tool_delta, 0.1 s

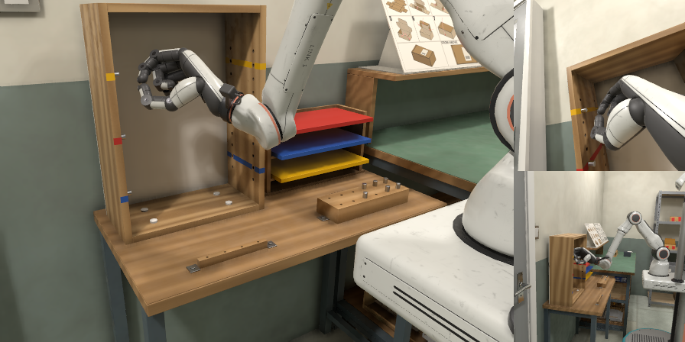R -244 141 880, -97 22 4, -13 -73 67, 0, tips 25 54 152, 27 78 153, 9 61 102, -14 57 91, -30 55 82. Base. Camera 480, 0 35 94, 100 0 0

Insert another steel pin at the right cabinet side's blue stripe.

R480491480500482502504t500495504i499507504m500500503r500500503l500500502 B500500500
